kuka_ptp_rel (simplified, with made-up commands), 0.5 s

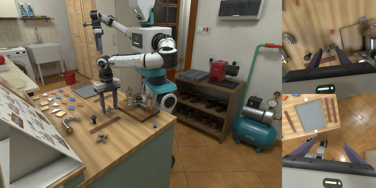R joints 128 50 -102 111 -62 97 -120, 384 -216 260, 0 0 -100, 0 -100 0, 128. L joints 81 65 -87 101 85 -86 -40, 454 354 38, 0 0 -100, -97 -24 0, 59. Torso joints 369. Base. Camera 584 1122 481, -35 -84 -42, -92 39 -2

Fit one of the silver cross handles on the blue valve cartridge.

R: PTP_REL {A1 0.00, A2 -0.06, A3 0.01, A4 -0.13, A5 0.03, A6 0.05, A7 -0.06}
L: PTP_REL {A1 8.59, A2 4.59, A3 2.87, A4 16.57, A5 7.13, A6 -9.39, A7 15.13}
L: GRIP(49.3)
